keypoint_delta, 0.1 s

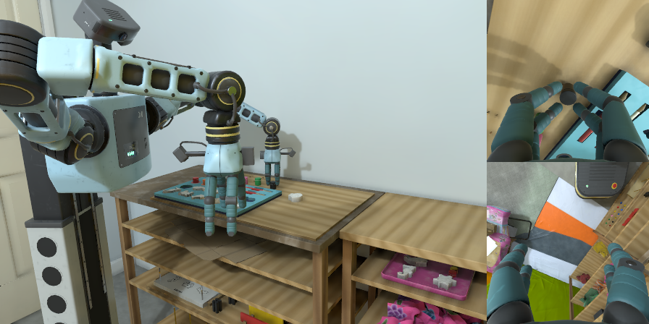R -40 241 643, 0 100 0, 13 0 99, 112, tips 19 -66 131, 19 66 131, -19 66 131, -19 -66 131. L 101 410 1443, -1 100 0, -14 0 -99, 15, tips 18 16 131, 19 -16 131, -19 -16 131, -19 16 131. Base. Camera 452, -1 22 98, 100 4 0

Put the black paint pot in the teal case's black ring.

R500500500500500500500500500i500500500m500500500r500500500 L500505501501500505499500493t500496500i500504500m500504500r500496500 B500500500
